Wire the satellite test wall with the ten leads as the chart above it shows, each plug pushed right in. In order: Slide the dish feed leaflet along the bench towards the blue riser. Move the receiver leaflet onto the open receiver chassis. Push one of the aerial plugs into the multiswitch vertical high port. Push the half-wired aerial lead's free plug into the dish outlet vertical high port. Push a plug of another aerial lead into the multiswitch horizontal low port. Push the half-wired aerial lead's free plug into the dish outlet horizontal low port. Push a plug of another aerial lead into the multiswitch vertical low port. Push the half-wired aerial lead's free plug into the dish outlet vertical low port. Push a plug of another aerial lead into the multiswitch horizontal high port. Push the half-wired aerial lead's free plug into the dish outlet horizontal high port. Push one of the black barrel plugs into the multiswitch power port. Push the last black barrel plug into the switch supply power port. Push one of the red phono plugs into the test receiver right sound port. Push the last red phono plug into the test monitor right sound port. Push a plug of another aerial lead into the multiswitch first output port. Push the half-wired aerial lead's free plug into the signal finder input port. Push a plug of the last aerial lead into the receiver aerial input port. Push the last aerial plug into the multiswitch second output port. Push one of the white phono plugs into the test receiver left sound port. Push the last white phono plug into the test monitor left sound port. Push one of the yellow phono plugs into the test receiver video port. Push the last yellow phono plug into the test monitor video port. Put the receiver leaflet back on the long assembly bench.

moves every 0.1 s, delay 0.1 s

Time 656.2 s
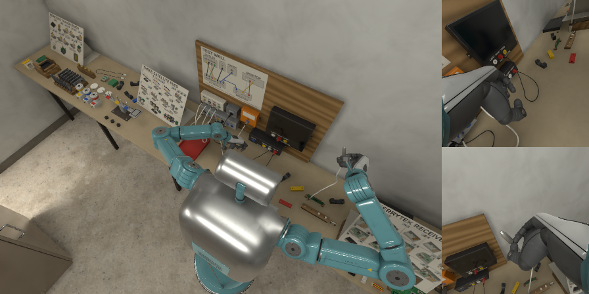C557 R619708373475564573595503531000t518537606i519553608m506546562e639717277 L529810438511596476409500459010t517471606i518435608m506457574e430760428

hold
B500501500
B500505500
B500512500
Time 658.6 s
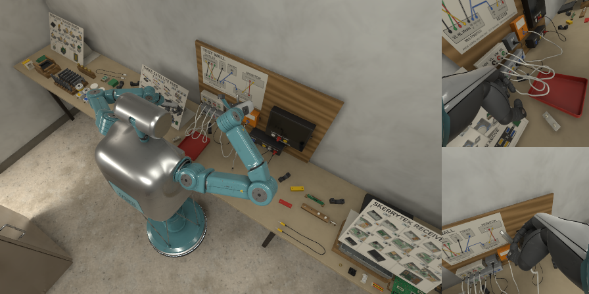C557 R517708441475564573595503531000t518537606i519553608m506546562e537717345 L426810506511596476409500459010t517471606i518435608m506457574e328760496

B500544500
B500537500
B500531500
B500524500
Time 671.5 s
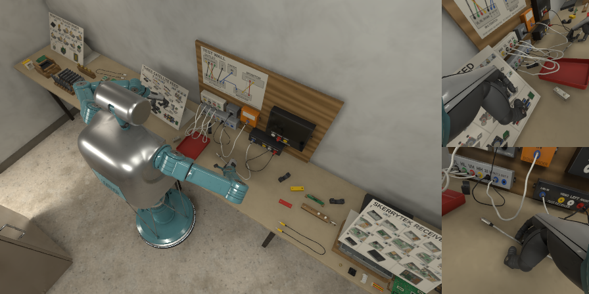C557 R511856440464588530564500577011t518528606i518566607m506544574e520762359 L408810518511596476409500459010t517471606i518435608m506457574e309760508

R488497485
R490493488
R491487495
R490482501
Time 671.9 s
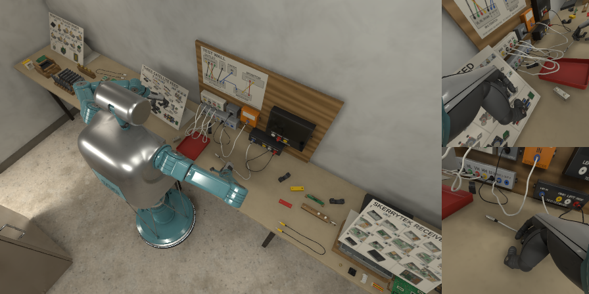C557 R506854434464589530564500577011t518528606i518566607m506544574e519759354 L408810518511596476409500459010t517471606i518435608m506457574e309760508

R488480508
R486480512e503492504
R488485511
R491490508
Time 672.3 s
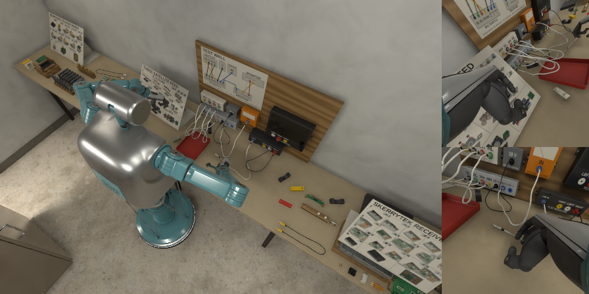C557 R501845438464588530564500577011t518528606i518566607m506544574e519755353 L408810518511596476409500459010t517471606i518435608m506457574e309760508

R495495504
hold
R500500500
hold
R500500501
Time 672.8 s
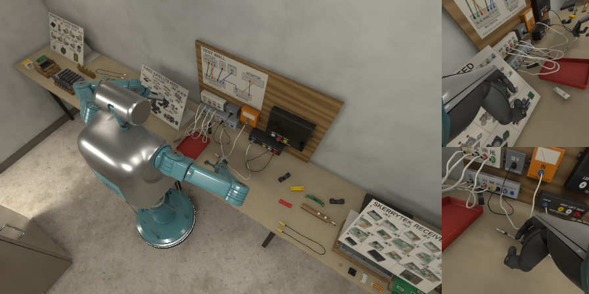C557 R499844439464588530564500577011t518528606i518566607m506544574e520755354 L408810518511596476409500459010t517471606i518435608m506457574e309760508

R499502507
R498505515500501500500
R498507524500503500500
R497509530500504499500
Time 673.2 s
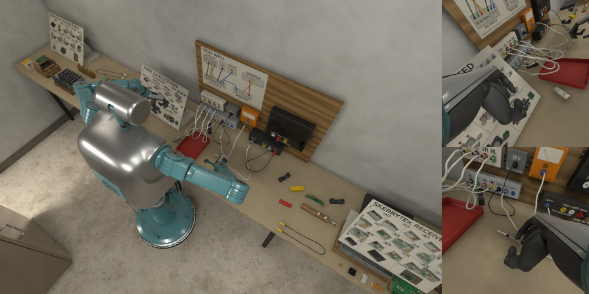C557 R499845443464588530565500576011t518528606i518566607m506544574e520757357 L408810518511596476409500459010t517471606i518435608m506457574e309760508

R496510533500504499500
R496510532499504499500e502516533
R497511525499504499500e501513528
R498513516
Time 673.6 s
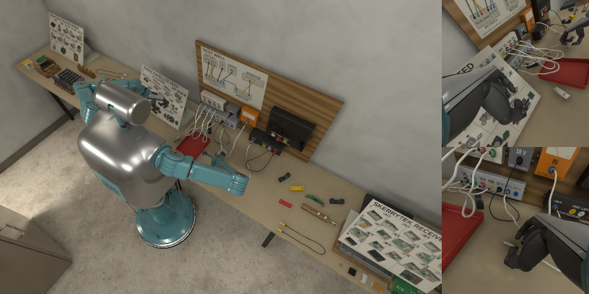C557 R497850458467589532570500572011t518528606i518566607m506544574e522765372 L408810518511596476409500459010t517471606i518435608m506457574e309760508

R499514507
R499514502
R499512500
R500509499
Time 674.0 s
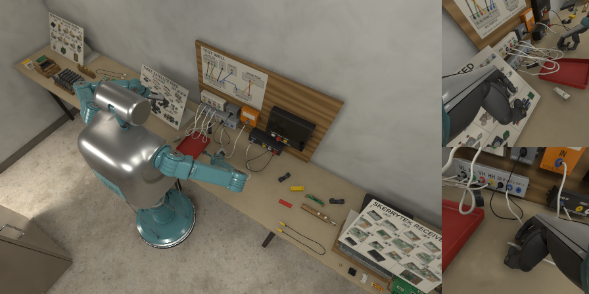C557 R497855460468589532570500571011t518528606i518566607m506544574e520769375 L408810518511596476409500459010t517471606i518435608m506457574e309760508

R498504496500498500500
R495501492500497500500
R492501489500495500500
R492501488500494500500
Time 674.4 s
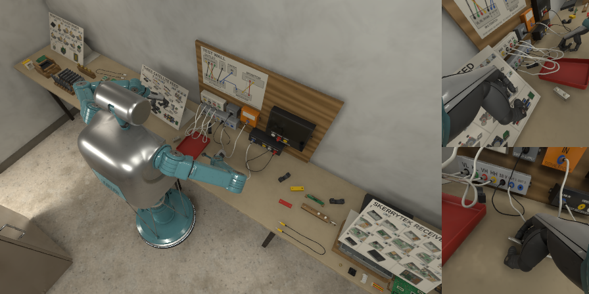C557 R495857457466589530567500574011t518528606i518566607m506544574e520770373 L408810518511596476409500459010t517471606i518435608m506457574e309760508

R492500487500495500500i500499500m500500501
R493501487500496501500t500502500i500498500
R495501488500497501500t500504500i500496500
R497502490i500501500
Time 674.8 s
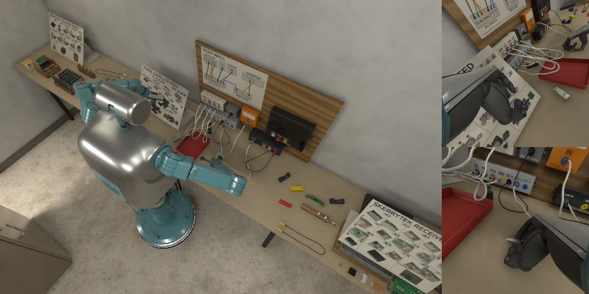C557 R492857452464589528563500578009t518530606i518565607m506543574e520769370 L408810518511596476409500459010t517471606i518435608m506457574e309760508

R499502494t500503500i500501500
R500502497500500500500
Rt500502501
hold
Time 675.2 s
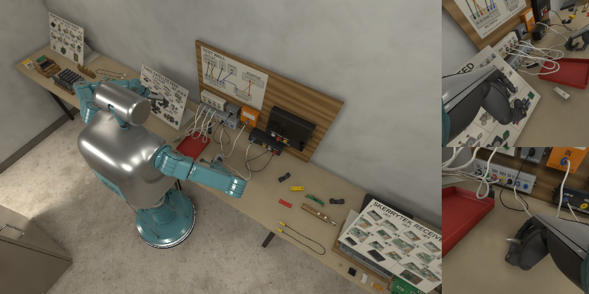C557 R491857450464589528562500579006t518534606i518565607m506544575e519769368 L408810518511596476409500459010t517471606i518435608m506457574e309760508

hold
Rt499502500
hold
hold
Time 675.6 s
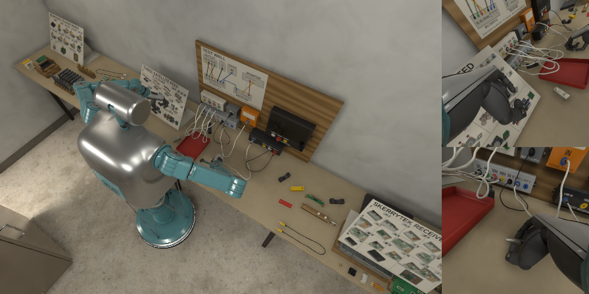C557 R491857450464589528562500579005t519535606i518565607m506544575e520769368 L408810518511596476409500459010t517471606i518435608m506457574e309760508

hold
Rt499500499i500497499m500500499
Rt500507496i501490496m500500497
Rt502514491i503484492
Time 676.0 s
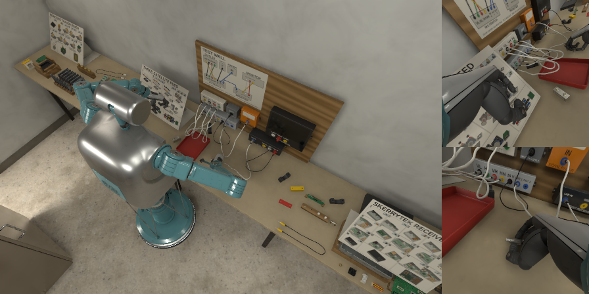C557 R491857450464589528562500579003t518536606i518564607m506544574e520769368 L408810518511596476409500459010t517471606i518435608m506457574e309760508

Rt502515491i503485492m500500497
Rt501512494i502490496m500500497
Rt500507497i501493498m500500497
Rt500505497i501495498m500500497
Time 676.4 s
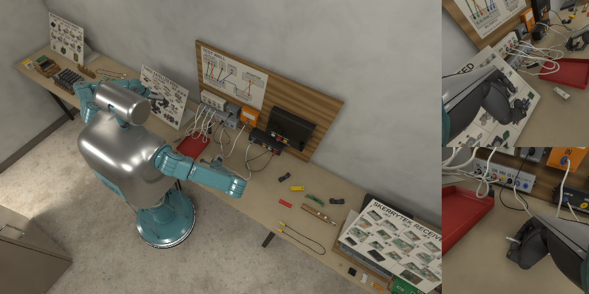C557 R491857450464589528562500579000t519539605i519560606m506544570e519769368 L408810518511596476409500459010t517471606i518435608m506457574e309760508

Rt500507496i501493497m500500497
Rt500509495i501491496m500500497
R500501499t500506497i501495498m500500497
R498501497t500508496i501492497m500500497
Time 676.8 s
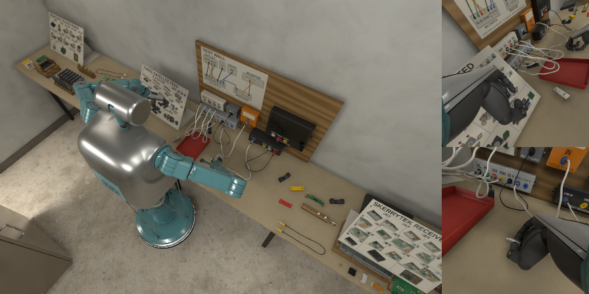C557 R491857450464589528562500579000t519539605i518560606m507544566e519769368 L408810518511596476409500459010t517471606i518435608m506457574e309760508

R496501494t501510494i502491496e500498499
R495501494t501512493i502489495m500501498
R496501495t501514492i502487494
R497501497t501513493m500501499
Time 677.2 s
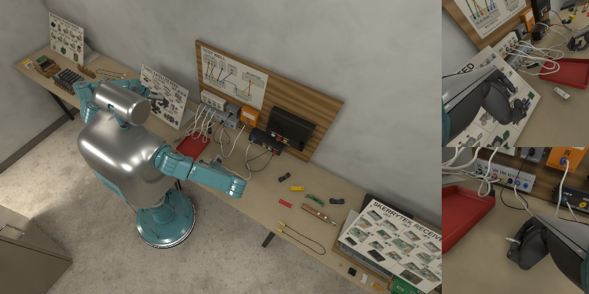C557 R490857448464589528562500579000t518539605i518560606m506545563e519768367 L408810518511596476409500459010t517471606i518435608m506457574e309760508

Rt501513492
Rt502515490i503485492
Rt502516489i503485491
Rt502517489i503483491
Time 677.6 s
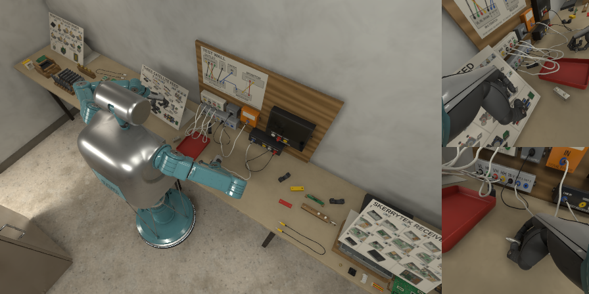C557 R490857448464589528562500579000t519539605i519560606m506545563e519768367 L408810518511596476409500459010t517471606i518435608m506457574e309760508

hold
hold
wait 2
Rt501509495i501491496
Rt500500499i500499500
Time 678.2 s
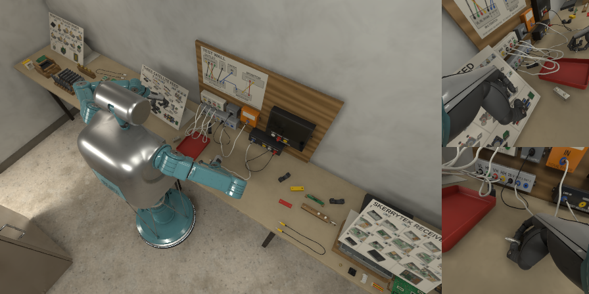C557 R490857448464589528562500579000t519539605i520560607m506545563e519768367 L408810518511596476409500459010t517471606i518435608m506457574e309760508

Rt500499500i500501500
Rt500498500i500502500
Rt500498500i500502500
Ri500502500
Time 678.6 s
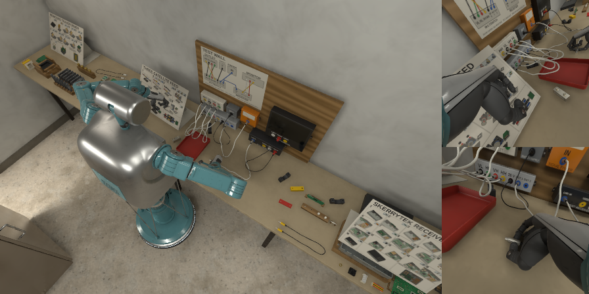C557 R490857448464589528562500579001t519537605i520561607m506545563e519768367 L408810518511596476409500459010t517471606i518435608m506457574e309760508

Rt500498500
hold
R501500500t499498501i499502501
R502500499
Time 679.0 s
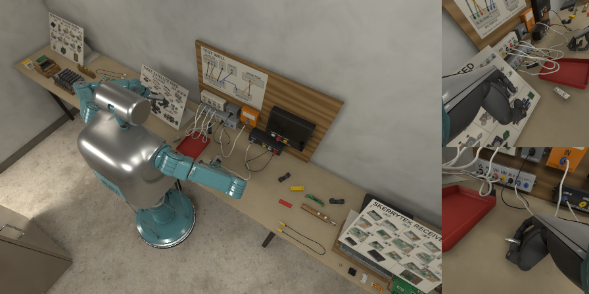C557 R490857448464589528562500579003t519536605i520562607m506545563e519768367 L408810518511596476409500459010t517471606i518435608m506457574e309760508

R503500498
R503501497
R503501498t500499500
hold
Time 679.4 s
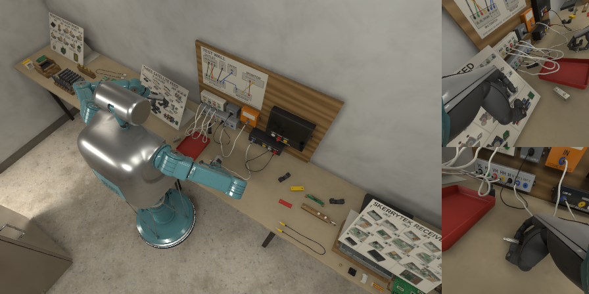C557 R491857447464589528562500579005t519535606i519564607m506545563e519768366 L408810518511596476409500459010t517471606i518435608m506457574e309760508

hold
Rt499501501i498498500m500499512
Rt499503501i499496501
hold
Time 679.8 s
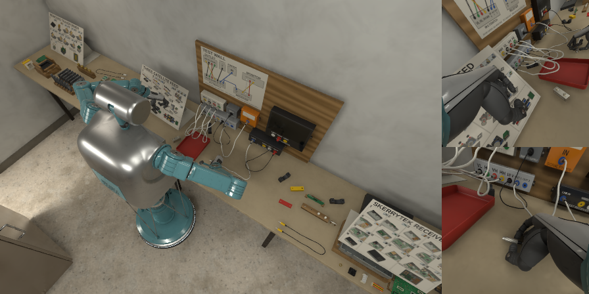C557 R491857447464589528562500579004t519534606i518563607m507543569e519767366 L408810518511596476409500459010t517471606i518435608m506457574e309760508

R500502499i500496500
Rt500497500i500499500
Rt500504497i501493497m500500498
Rt501512493i502487493m500500497
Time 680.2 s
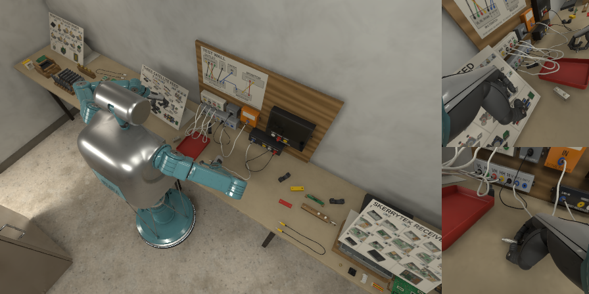C557 R491857447464589528562500579001t518536606i518560608m507544574e519767366 L408810518511596476409500459010t517471606i518435608m506457574e309760508

Rt502517489i503484490m500500497
Rm500500497
Rt501518490i503484491m500500497
Rm500500497
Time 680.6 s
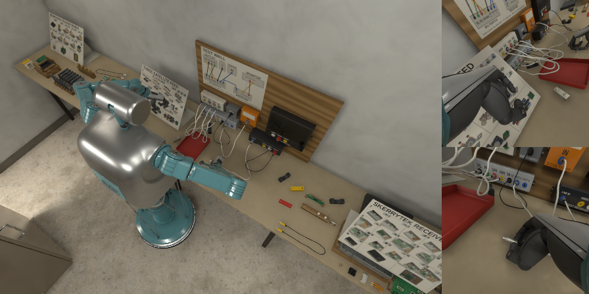C557 R491857447464589528562500579000t519537605i519558606m507544570e519768366 L408810518511596476409500459010t517471606i518435608m506457574e309760508

Rm500500497
Rt501517489m500500497
hold
R499499501m500500497
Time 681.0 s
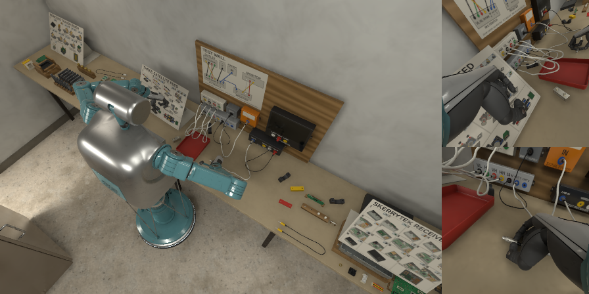C557 R491857446464589528562500578000t519537606i519558607m507544567e519767366 L408810518511596476409500459010t517471606i518435608m506457574e309760508

R499496501
R500490501500501500500t501516490i502485491m500500497
R500484501500503499500t500512493i501489494
R500479503501509499500t500508495i501493496m500501498
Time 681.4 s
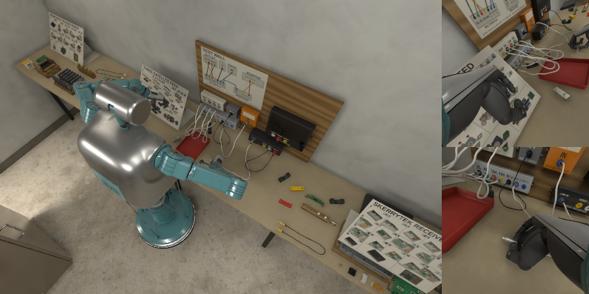C557 R491853447465589529564500577000t519537606i519558607m507544563e520765365 L408810518511596476409500459010t517471606i518435608m506457574e309760508

R500476506501516498500t500507496
R499475509500524497500
R499475511500530496500t500508495i501492496e499515522
R499476511499534495500t501510494i501491495e497522533
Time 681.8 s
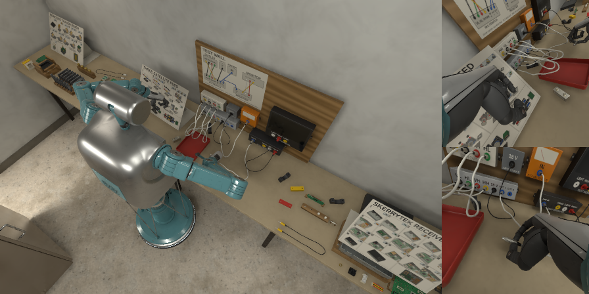C557 R491844450477590537582497557000t519537606i519558607m507545562e520766366 L408810518511596476409500459010t517471606i518435608m506457574e309760508

R500477513498535495500t501512493i502489494e493527541
R502478518498533499500t501514491i502487492e490525545
R505482525499531503500t501516490i501486491e489520545
R512490536500528509500t502518488i499484489e490512540
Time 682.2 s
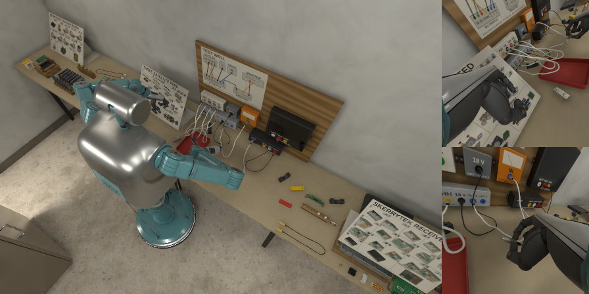C557 R493834457500591541599495512000t518537606i522558607m507545562e518775381 L408810518511596476409500459010t517471606i518435608m506457574e309760508

R518498545502525515500e491507535
R522508549504522517500t503518488i502483489e491506530
R523515549506520516500e489508528
R523518545506518511500e486508529
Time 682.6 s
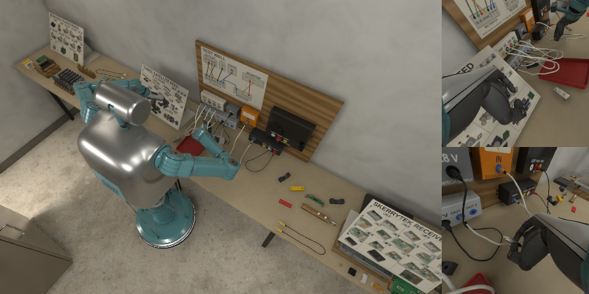C557 R501835476496589544596517476000t518538606i519558607m507545562e513780396 L408810518511596476409500459010t517471606i518435608m506457574e309760508

R522518540504517506500e483508531
R521516535502516502500e481506532
R519514530501514500500e481504532
R515510522501510499500e485501525
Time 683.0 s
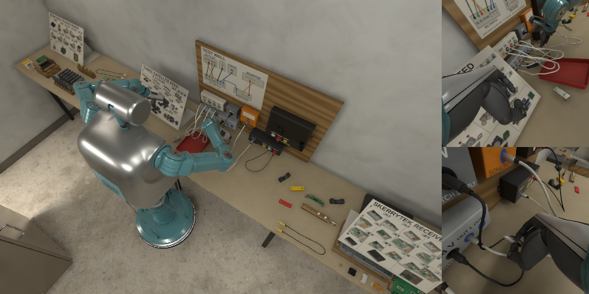C557 R510843492499587549585526454000t518538605i518558607m507545562e506783410 L408810518511596476409500459010t517471606i518435608m506457574e309760508

R510506514501506499500
R505503506501503499500
R501501502t503517490i503484491
Rt502513493i502488494
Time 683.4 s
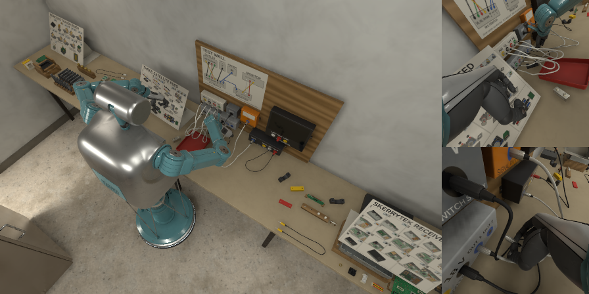C557 R513845498504587550581527447000t518538605i518558607m507545562e501783417 L408810518511596476409500459010t517471606i518435608m506457574e309760508

Rt502509496i501492496m500501499
Rt502508496
Rm500500501
R501500500
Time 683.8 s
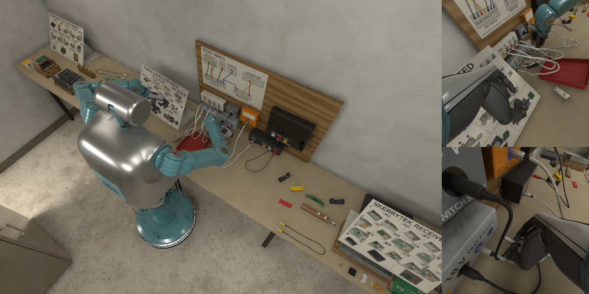C557 R513845498504587550581526447000t518537606i518558608m507546562e501783417 L408810518511596476409500459010t517471606i518435608m506457574e309760508

R503500504498499500500
R506500508497498501500
R507501511496497502500
R506501511496497502500
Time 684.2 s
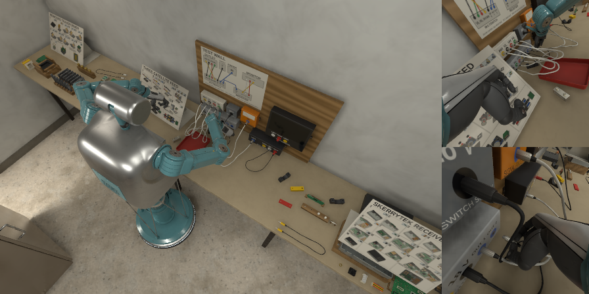C557 R515845500502588547582526448000t519537606i518558608m507545563e501782419 L408810518511596476409500459010t517471606i518435608m506457574e309760508

R504500507497498501500
R502499503499499501500
hold
hold
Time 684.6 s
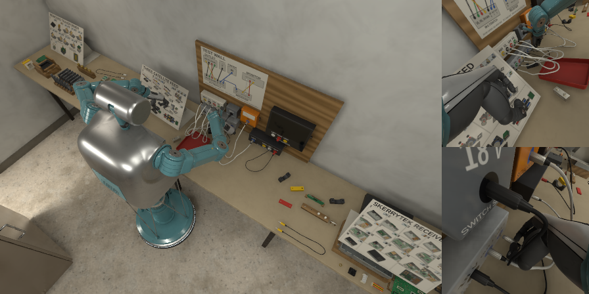C557 R517845502499590544583525450000t519537606i518558608m507545563e499781423 L408810518511596476409500459010t517471606i518435608m506457574e309760508

R500499501
R500499502
R501499503
R502499503
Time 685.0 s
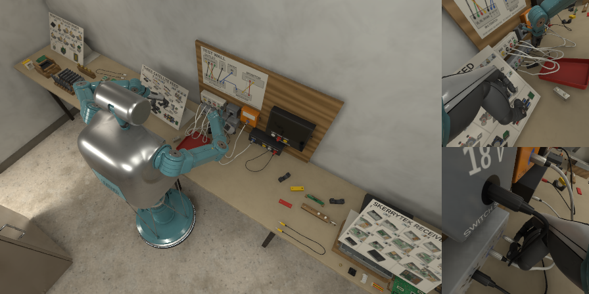C557 R517845503499590544582525450000t519537606i518558608m507545563e499780424 L408810518511596476409500459010t517471606i518435608m506457574e309760508

R502499504
R503500505
R502498505
R502496505t500510495i502490495
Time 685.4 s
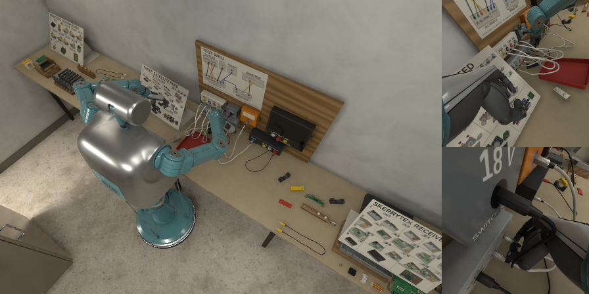C557 R518845504499590544582526450000t518537606i518558608m507545563e498780425 L408810518511596476409500459010t517471606i518435608m506457574e309760508

Rt501511494i502488494
Rt502513492i503487492
Rt502515491i503485490
Rt503517490i504483489
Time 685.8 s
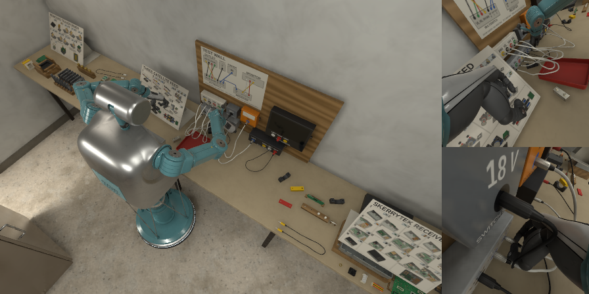C557 R518844505499590544582525449000t517538606i518558608m507545563e498780426 L408810518511596476409500459010t517471606i518435608m506457574e309760508

R501499503501500500500t503519488i504481488
R501498504502501499500
R501497505502501499500
R502497507i504481487
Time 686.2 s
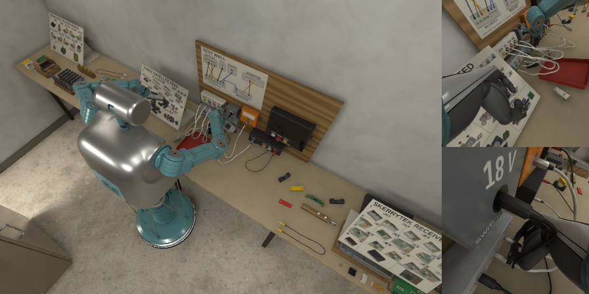C557 R518844505501589545582526449000t516538606i518558608m507545563e497780426 L408810518511596476409500459010t517471606i518435608m506457574e309760508

R503497508
R503497509
R503496509
R502495509
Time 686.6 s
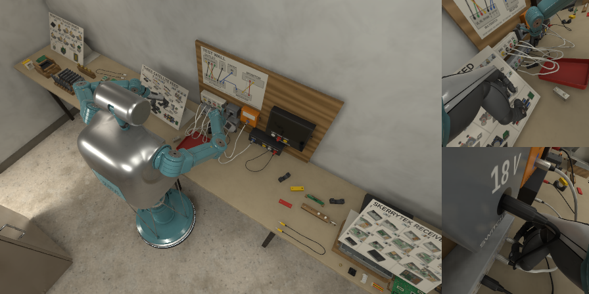C557 R519844506501589545582526448000t514539605i518558608m507545563e497779427 L408810518511596476409500459010t517471606i518435608m506457574e309760508

R502495508
hold
R502497507
hold
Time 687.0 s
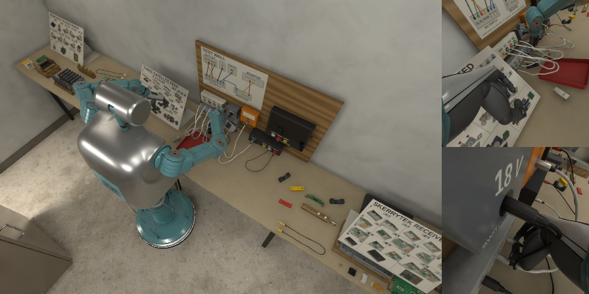C557 R519844506501589545582526448000t514539605i518558609m507545563e497779427 L408810518511596476409500459010t517471606i518435608m506457574e309760508

hold
R501497506
hold
R501497506501500499500
R500497506503501498500
